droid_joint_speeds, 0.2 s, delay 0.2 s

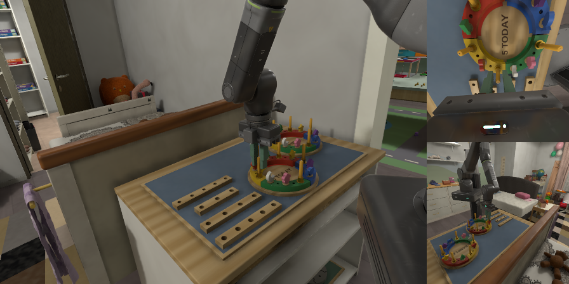R joints -54 58 93 0 28 -95, 388 339 82, 0 0 -100, -52 -86 0, 20. Torso joints 421. Base. Camera -276 232 439, 87 32 -39, 31 -95 -9

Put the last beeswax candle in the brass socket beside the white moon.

[0.00, -0.16, 0.03, 0.00, 0.13, 0.00, 0.82, 0.000, 0.000, 0.000, 0.00]
